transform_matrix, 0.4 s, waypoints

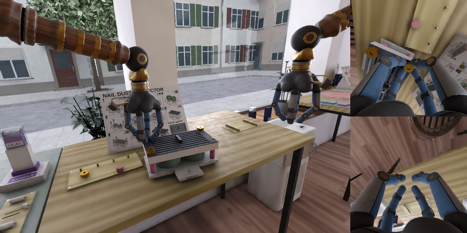R 314 -477 147, 0 0 -100, 94 33 0, 30, tips 0 -25 178, 25 0 179, 0 25 178, -25 0 179. L 578 32 113, 0 1 -100, 52 86 1, 26, tips 0 22 180, 23 0 180, 0 -24 180, -24 0 180. Base. Camera 8 219 378, 83 -47 -31, -51 -86 -6
right matrix: -0.333 0.943 0.000 0.314 0.943 0.333 0.001 -0.477 0.001 0.000 -1.000 0.147; gripper: 0.030; thumb: 0.000 -0.025 0.178; index: 0.025 0.000 0.179; middle: 0.000 0.025 0.178; ring: -0.025 0.000 0.179
left matrix: -0.856 0.517 0.000 0.578 0.517 0.856 0.006 0.032 0.003 0.005 -1.000 0.113; gripper: 0.026; thumb: 0.000 0.022 0.180; index: 0.023 0.000 0.180; middle: 0.000 -0.024 0.180; ring: -0.024 0.000 0.180
base: 0.000 0.000 0.000

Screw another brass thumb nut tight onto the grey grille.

right matrix: -0.333 0.943 0.000 0.314 0.943 0.333 0.001 -0.477 0.000 0.001 -1.000 0.147; gripper: 0.031; middle: 0.001 0.024 0.178
left matrix: -0.854 0.520 -0.001 0.577 0.520 0.854 0.006 0.033 0.004 0.005 -1.000 0.113; gripper: 0.008; thumb: 0.000 0.008 0.173; index: 0.005 0.000 0.170; middle: 0.000 -0.006 0.170; ring: -0.005 0.000 0.170
